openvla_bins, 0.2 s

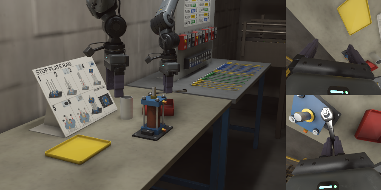R 107 -22 1590, -1 97 26, -31 -25 92, 13. L -93 -18 1233, -1 97 26, -33 -25 91, 94. Base. Camera 564, 1 -96 -26

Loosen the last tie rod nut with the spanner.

126 128 127 129 127 128 20 128 128 128 128 128 128 255 128 128 128
